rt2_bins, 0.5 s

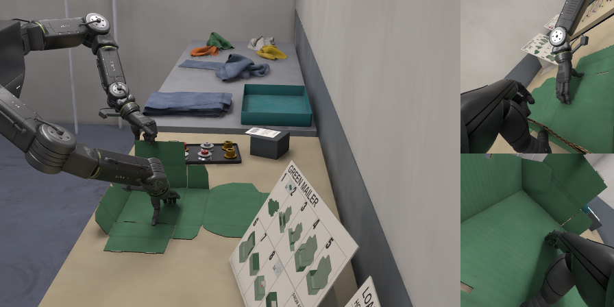R 537 -82 -3, 2 3 -100, 20 98 3, 81, tips 13 -32 88, 18 110 89, 3 110 91, -11 111 88, -26 105 70. L 480 108 141, 24 -25 -94, -66 67 -35, 30, tips 10 -9 91, 13 -68 91, 5 -37 63, -8 -34 56, -18 -33 50. Base. Camera 677 -1642 787, 4 93 -36, 100 -3 2

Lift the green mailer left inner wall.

0 128 128 131 127 128 127 0 128 128 128 128 128 128 128 128 128 128 128 128 128 128 128 108 118 134 135 130 115 167 129 127 128 128 128 128 128 128 128 128 128 128 128 128 128 128 128 128
